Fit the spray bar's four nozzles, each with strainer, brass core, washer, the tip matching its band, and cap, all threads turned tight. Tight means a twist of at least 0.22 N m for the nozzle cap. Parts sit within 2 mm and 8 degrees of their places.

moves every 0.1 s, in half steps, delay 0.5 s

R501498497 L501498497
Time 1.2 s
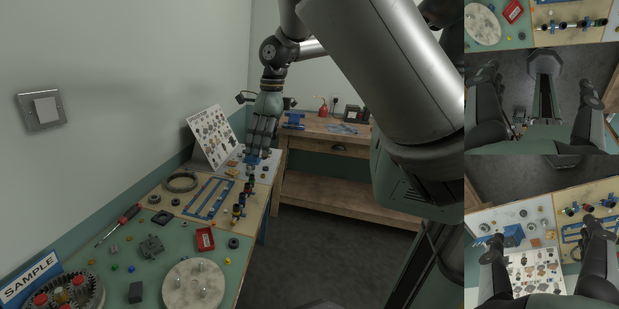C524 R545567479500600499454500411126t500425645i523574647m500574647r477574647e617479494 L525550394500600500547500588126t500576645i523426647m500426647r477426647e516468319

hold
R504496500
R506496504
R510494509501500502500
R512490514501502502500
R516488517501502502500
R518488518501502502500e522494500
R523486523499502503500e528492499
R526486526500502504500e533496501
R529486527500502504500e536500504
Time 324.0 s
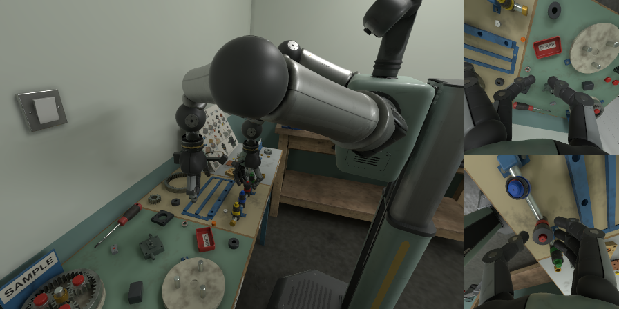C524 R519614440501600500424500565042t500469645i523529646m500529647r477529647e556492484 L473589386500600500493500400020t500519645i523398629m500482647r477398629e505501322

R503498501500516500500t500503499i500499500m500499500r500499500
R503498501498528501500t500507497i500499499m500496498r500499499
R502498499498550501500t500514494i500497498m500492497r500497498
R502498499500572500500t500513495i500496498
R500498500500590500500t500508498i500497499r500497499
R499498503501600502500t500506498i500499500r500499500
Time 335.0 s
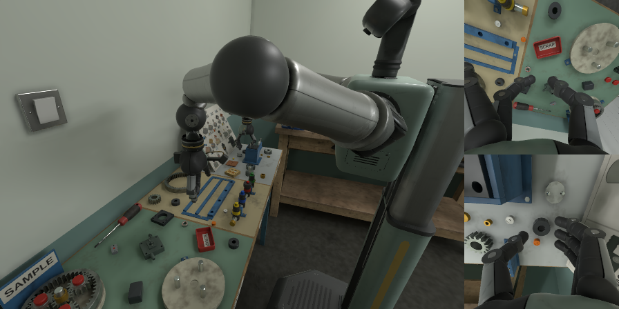C524 R524623559500600500402500520043t500468645i523530646m500529646r477530646e591520542 L473589386500600500493500400020t500519645i523398629m500482647r477398629e505502321

hold
R502500499
R502504499
R502508499
R503508497
R503508497
R502508499
R502508499
R502508499
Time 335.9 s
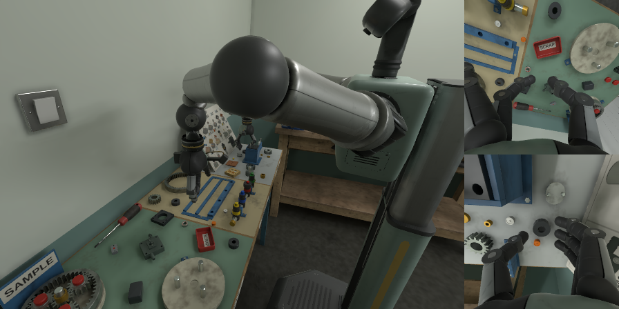C524 R524623558500600500402500520043t500468645i523530646m500529646r477530646e591520542 L473589386500600500493500400020t500519645i523398629m500482647r477398629e505502321

R502508499e496516500
R504508498
R504506498
R502504499
R502502499
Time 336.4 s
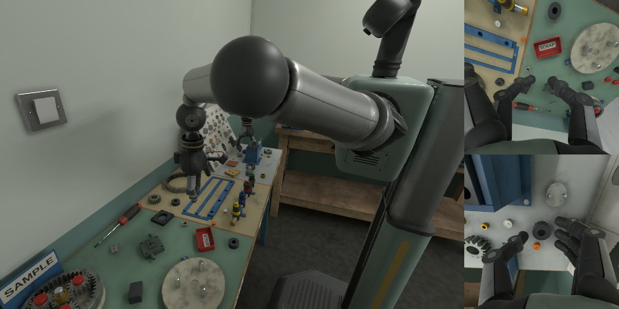C524 R524626558500600500402500520043t500468645i523530646m500529646r477530646e590521542 L473589386500600500493500400020t500519645i523398629m500482647r477398629e505502321

R502502499
R502502499
R502502499
Rm500501500
R502498499
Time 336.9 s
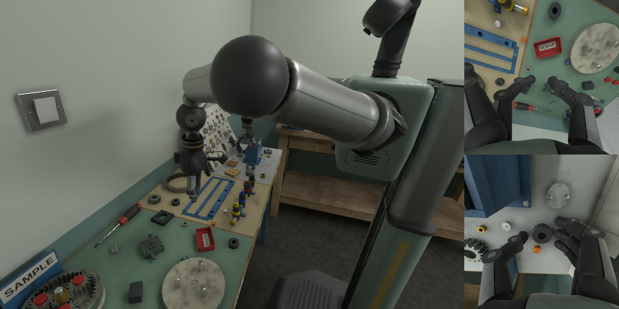C524 R524628558500600500402500520043t500468645i523530646m500529646r477530646e590524542 L473589386500600500493500400020t500519645i523398629m500482647r477398629e505501321

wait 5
Rt500503500i500498500m500498500r500498500
Rt500506500i500494500m500494500r500494500
Rt500510500i500491500m500491500r500491500
Rt500502500i500500501m500499500r500499500
Rt500505499i500498500m500498500r500498500
Rt500508498i500497499m500496499r500497499
Rt500509497i500495499r500495499
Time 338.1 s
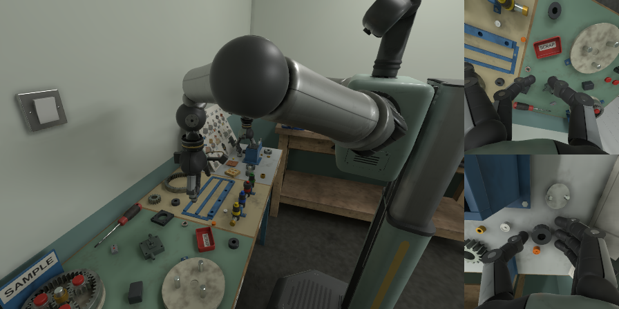C524 R524629558500600500402500520044t500468645i523529646m500530646r477530646e590524542 L473589386500600500493500400020t500519645i523398629m500482647r477398629e505501321

Rt500508498m500495499
Rm500493499r500497500
Ri500498500
Rm500492498r500498500
Rm500491498
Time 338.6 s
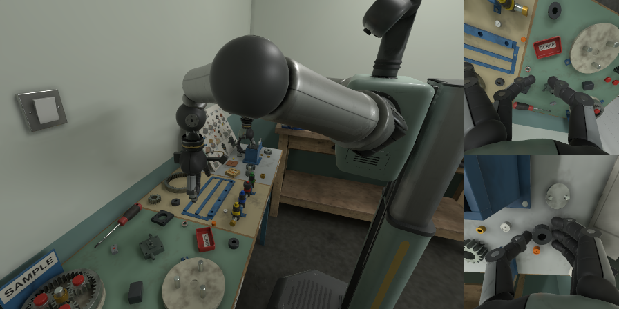C524 R524629558500600500402500520031t500476644i523524646m500525646r477524646e590524542 L473589386500600500493500400020t500519645i523398629m500482647r477398629e505501321

Rt500506499i500499500
R504492500500496500500
R504472500500486500500
R502446499500464500500
R504420498499432498500
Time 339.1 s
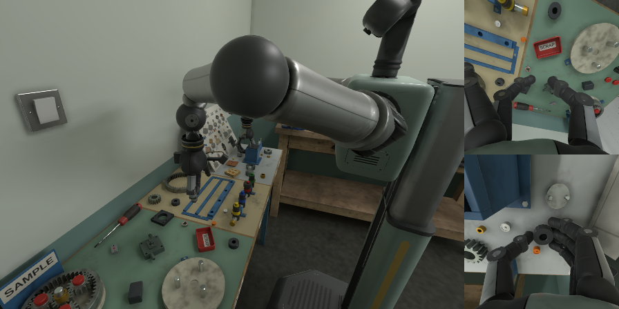C524 R524629558500600500402500520029t500478644i523519646m500525647r477519646e590524542 L473589386500600500493500400020t500519645i523398629m500482647r477398629e505501321

R504402498499406498500
R502398499500398500500e500426485
R502400495500396500500i500499500m500490498r500498500e501424480
R502410480501400497500e502432478
R504430457501404497500
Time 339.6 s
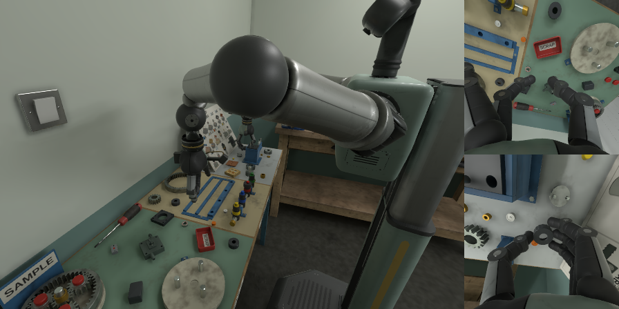C524 R524621558500600500400500499029t500479644i523518646m500525647r477518646e591520543 L473589386500600500493500400020t500519645i523398629m500482647r477398629e505501321

R505456429499400498500e504468490
R505480407499396498500
R504498399499396498500
R505504396499394498500e487492490
R505508396499394498500e483498490
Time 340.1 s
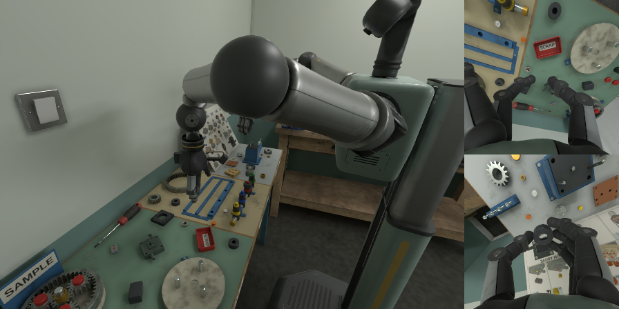C524 R524595555500600500442500419029t500478644i523518646m500525647r477517646e594501540 L473589386500600500493500400020t500519645i523398629m500482647r477398629e505501321

R504508401497398499500e478490483
R504508399498396501500e472482475
R504508399500396500500e468480470
R505508398499396498500e463482463
R505508398499394498500e459482459
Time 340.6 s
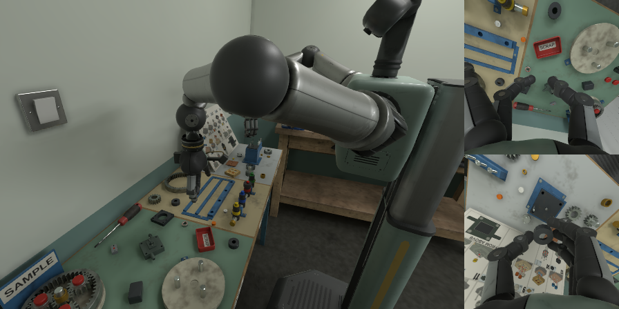C524 R525592529500600501535500406029t500478644i523517646m500525647r477516646e595494537 L473589386500600500493500400020t500519645i523398629m500482647r477398629e505501321

R504508401499396498500e458484457
R504508399498396501500e456484451
R504508401498396501500e456484447
R504510401500394500500e454486441
R504514401499396498500e454490437
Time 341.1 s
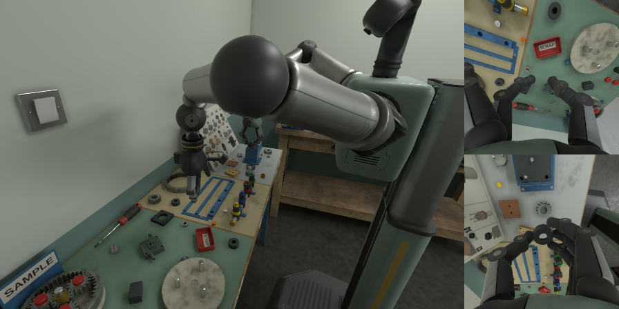C524 R526595501500600500598500479029t500478644i523517646m500525647r477516646e588489530 L473589386500600500493500400020t500519645i523398629m500482647r477398629e505501321

R506520404499398498500e455494434
R505528422500410500500
R505532444498428501500t500507498i500499500m500489497
R505532470497450499500
R502522490500470500500
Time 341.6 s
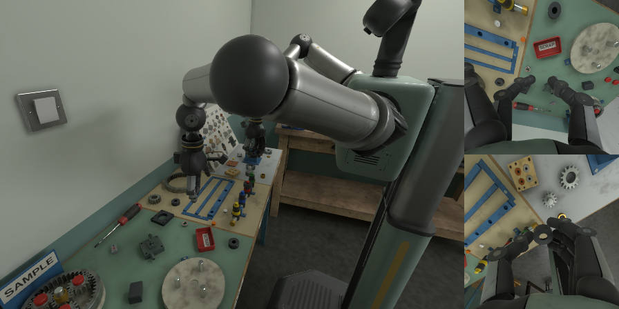C524 R526597474500600501571500571029t500478644i523517646m500525647r477516646e576484516 L473589386500600500493500400020t500519645i523398629m500482647r477398629e505501321

hold
R503502501
R503500501498500501500
R503498501
hold
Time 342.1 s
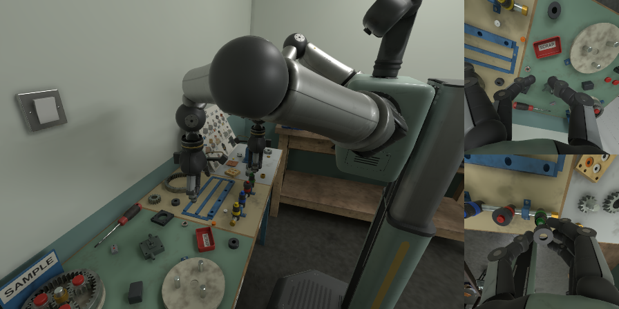C524 R527605457500600500510500599029t500479644i523517646m500525647r477516646e566485502 L473589386500600500493500400020t500519645i523398629m500482647r477398629e505501322

hold
hold
hold
hold
R503500503
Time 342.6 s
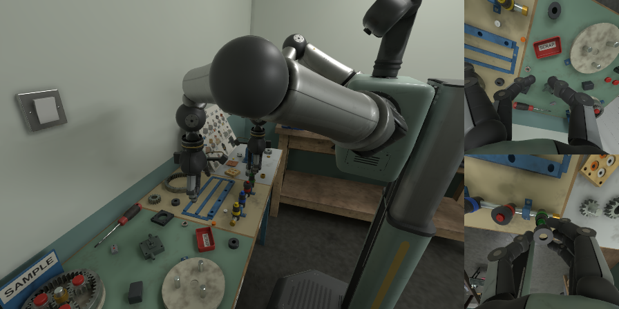C524 R527606457500600500507500600029t500479644i523516646m500525647r477516646e566486501 L473589386500600500493500400020t500519645i523398629m500482647r477398629e505501322

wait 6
R500498500
R496500500
R493502499
R493502499
R493502499
R497506499
R500508500
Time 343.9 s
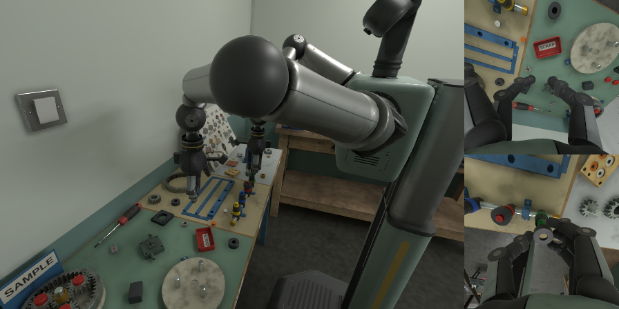C524 R526606457500600500507500600029t500479644i523516646m500525647r477516646e566486501 L473589386500600500493500400020t500519645i523398629m500482647r477398629e505501321

R503508501
R503508501
R503508501
R502508499
R502508499
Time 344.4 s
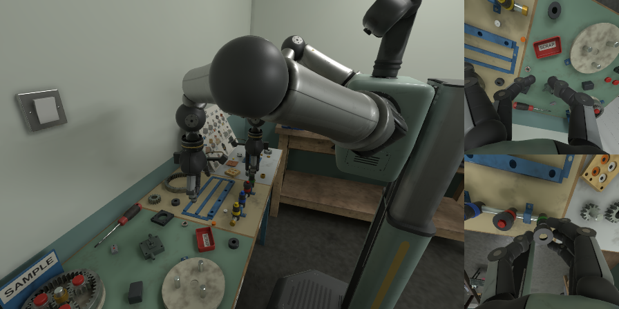C524 R524608457500600500507500600029t500479644i523516646m500525647r477516646e564487500 L473589386500600500493500400020t500519645i523398629m500482647r477398629e505501321

R503508501
R503506501
R503506501
R503498501
hold
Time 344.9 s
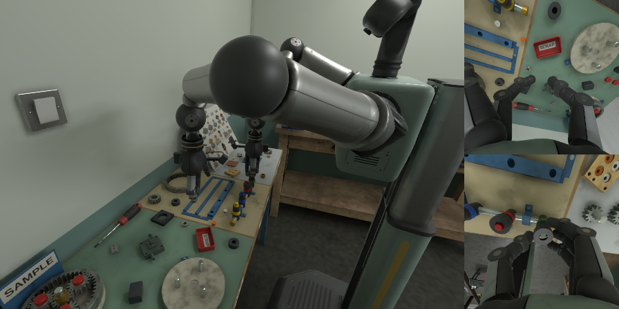C524 R524611457500600500507500600029t500479644i523516646m500525647r477516646e563489500 L473589386500600500493500400020t500519645i523398629m500482647r477398629e505501322

hold
hold
hold
hold
R504498500
